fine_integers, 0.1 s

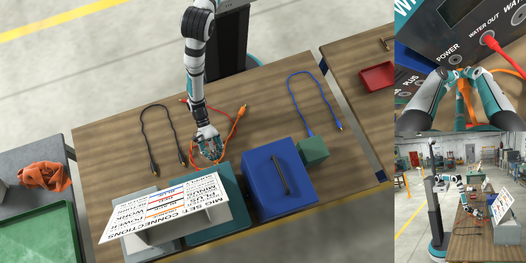R 652 -307 87, 88 -1 -47, -47 1 -88, 23, tips 0 -9 144, 11 -3 145, 14 18 145, -16 21 146, -13 -4 145. Base. Camera 1017 -366 1490, -34 2 -94, 33 94 -10
65201,-30659,8664,-15492,15708,-9459,2275,0,-929,14412,1091,-343,14493,1396,1800,14477,-1602,2055,14576,-1267,-417,14501,0,0,0

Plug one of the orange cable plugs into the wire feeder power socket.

65919,-30755,8799,-15386,15267,-9664,766,0,-320,14070,-413,-144,13589,-328,803,13473,387,645,13279,432,610,13207,7,3,1
